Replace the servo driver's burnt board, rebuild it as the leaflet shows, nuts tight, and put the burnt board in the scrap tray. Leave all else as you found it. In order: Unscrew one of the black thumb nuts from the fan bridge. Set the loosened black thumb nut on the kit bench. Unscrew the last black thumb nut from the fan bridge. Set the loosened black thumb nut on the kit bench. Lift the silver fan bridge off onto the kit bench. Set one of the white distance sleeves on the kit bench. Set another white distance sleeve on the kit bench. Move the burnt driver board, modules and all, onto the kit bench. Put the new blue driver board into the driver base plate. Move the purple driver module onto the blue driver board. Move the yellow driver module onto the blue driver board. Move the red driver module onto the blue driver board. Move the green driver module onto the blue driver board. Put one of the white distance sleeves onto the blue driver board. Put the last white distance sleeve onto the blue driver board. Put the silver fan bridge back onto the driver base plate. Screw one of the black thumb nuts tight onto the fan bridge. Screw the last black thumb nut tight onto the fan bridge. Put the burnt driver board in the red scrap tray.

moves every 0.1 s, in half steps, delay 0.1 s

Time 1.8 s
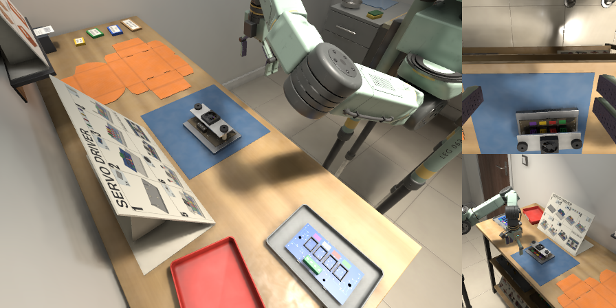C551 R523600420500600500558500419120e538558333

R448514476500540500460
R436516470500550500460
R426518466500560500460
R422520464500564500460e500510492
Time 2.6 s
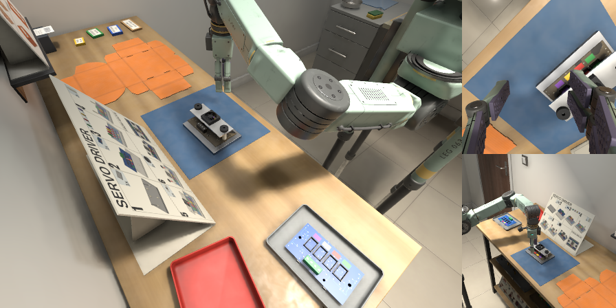C551 R493608406501600500480500402060e535568330

R428520468500558502500e496506506
R438522472500552502500
R454528480500538502500
R474524490500524502500
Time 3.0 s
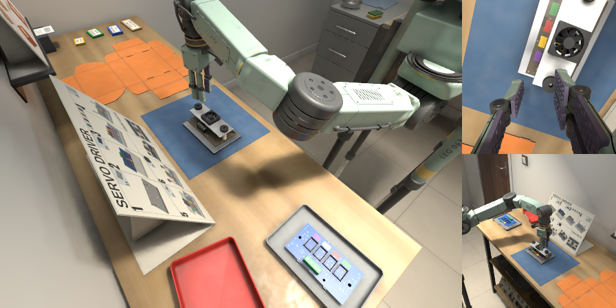C551 R478613399501600500442500419036e534571332

R490512496
R496504500
hold
R500500500500500500500
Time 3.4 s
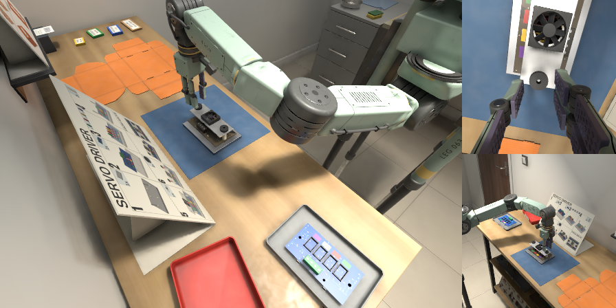C551 R476615399500600500436500423036e534572332

hold
R500502500
R500514502
R500526502
R500530500
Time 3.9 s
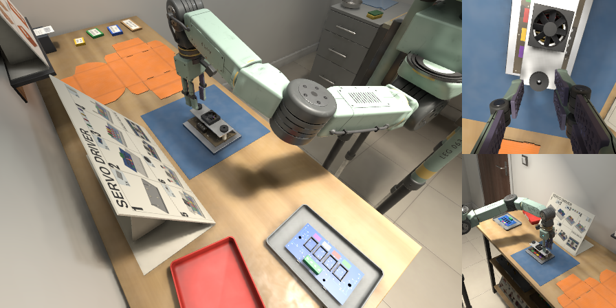C551 R476617399500600500436500423036e533573332

R500528500500500502500
R500516500
hold
hold
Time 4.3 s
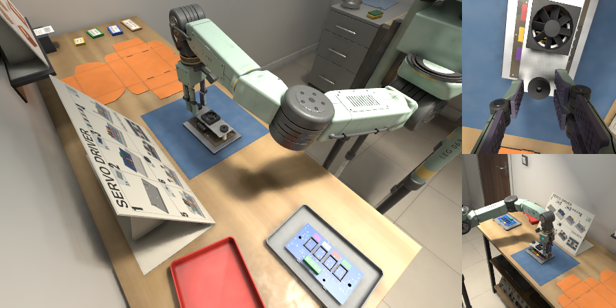C551 R476622399499600500436499423036e533575330

R500500500500500500480
hold
hold
hold
hold
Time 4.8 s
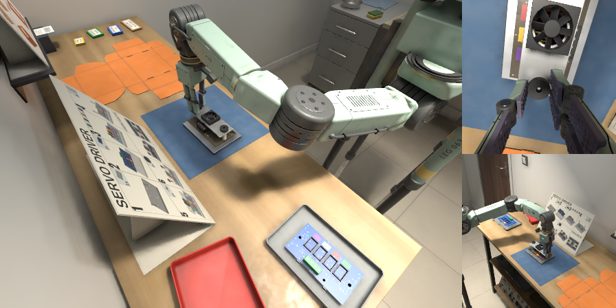C551 R476622399500600500436499423024e533575330

hold
hold
R500500500500500500490
hold
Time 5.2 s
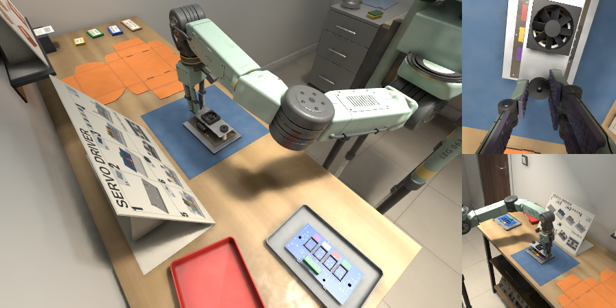C551 R476622399500600500436499423023e533575330

hold
hold
hold
R500500500500456500500
R500500500500410500500
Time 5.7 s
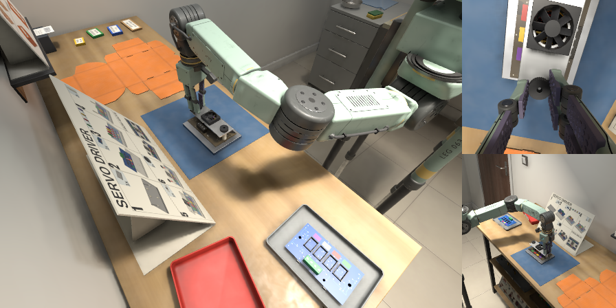C551 R476622399500600500439499420023e533575330

R498500500500392500500
R498500498500392500500
R500500498500390500500
R500500498500388500500
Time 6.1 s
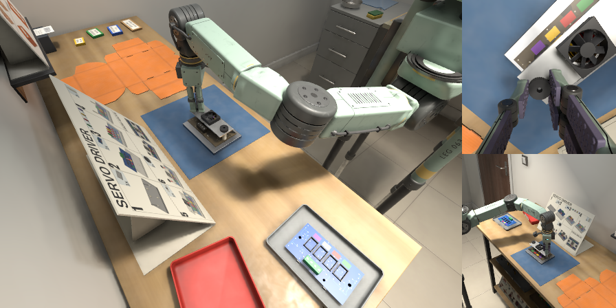C551 R476622399500600499505499400023e534573331

R500500498500392500500
R500498498500394502500
R500500498500390502500
R500500498500390500500
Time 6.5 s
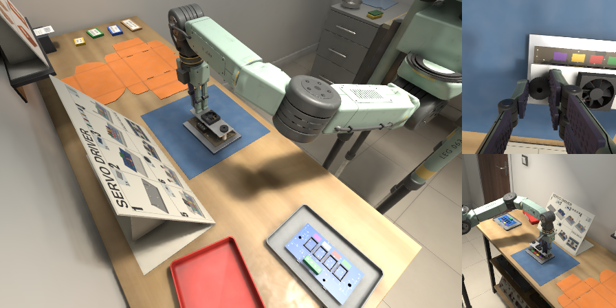C551 R476622399500600500583500444023e535569331

R500500498500388500500
R500500498500390502500
R500500498500390502500
R500500500500390502500
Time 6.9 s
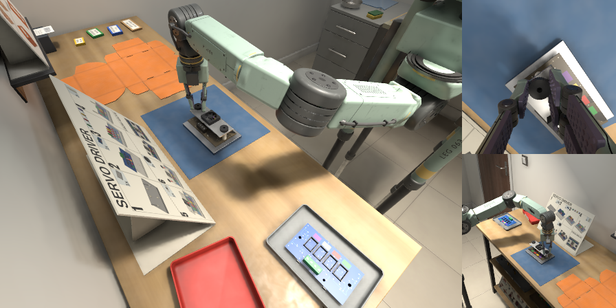C551 R476622399500600500599500513023e536566331

R500500500500392500500
R500500500500392500500e504490502
R500500500498390502500e500500500
R500500500498392500500
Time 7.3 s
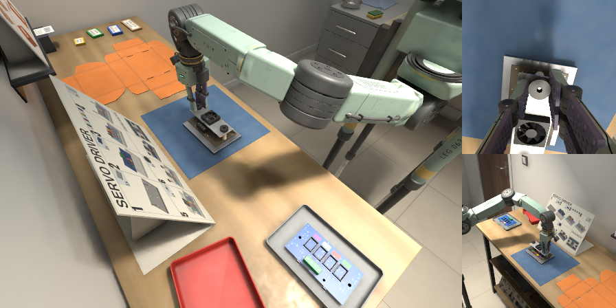C551 R476622399500600500548500588023e536563332

R500500500500390500500e500500500
R500500500500392502500e500504498
R500500500500392502500
R500500500500392502500e500500500
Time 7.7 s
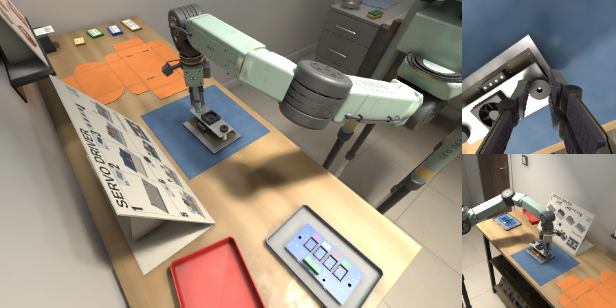C551 R476622399500600500468500595023e537562332

R500500500500392500500e498508498
R500500500500392500500
R500500500500390500500e500498500
R500500500500390502500e498506498
